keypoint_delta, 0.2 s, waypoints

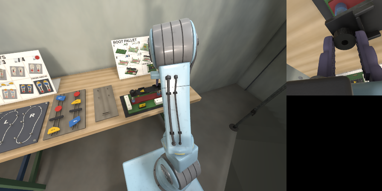R 121 464 542, 0 100 0, -100 0 -5, 26. Camera 1447, 0 73 69, 100 0 0

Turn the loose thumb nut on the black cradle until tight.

R499501500515500501485500499
